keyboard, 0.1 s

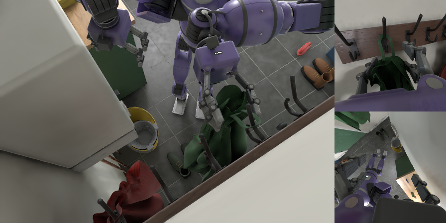R -177 731 426, 0 100 0, -98 0 22, 128. L 120 557 167, 26 -8 -96, -97 -6 -25, 77. Camera 2281, -5 95 30, 100 5 0

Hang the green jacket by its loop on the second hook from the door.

L> d1 f2 s2 k1 l1 x11
